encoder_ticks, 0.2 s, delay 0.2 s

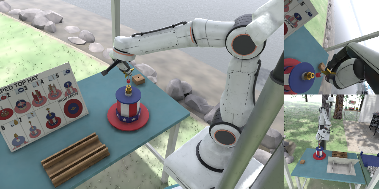R joints -23 1 117 -71 60 41, 580 50 1117, -3 -44 -90, 98 -18 5, 3, tips 21 53 176, 34 77 178, 9 77 178, -15 61 80, -31 60 72. Torso joints 573. Base. Camera -168 661 1857, 53 -51 -68, -66 -75 4
1787,2058,3380,1238,2727,2516,3,21,53,176,34,77,178,9,77,178,-15,61,80,-31,60,72,573,0,0,2048

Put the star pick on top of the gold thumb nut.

1789,2058,3380,1240,2726,2516,11,21,47,176,34,84,178,9,85,178,-15,60,81,-31,59,74,573,0,0,2048
